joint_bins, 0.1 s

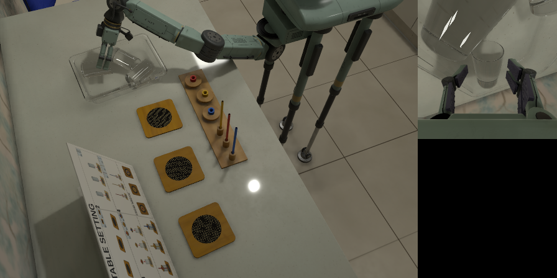R joints -19 117 83 54 98 95 158, 928 -77 1115, 47 19 -86, 14 95 28, 79. Torso joints 599. Base. Camera 946 1047 2236, -21 -48 -85, -93 37 2

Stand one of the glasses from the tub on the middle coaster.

125 126 128 133 129 124 126 168 128 128 128 128
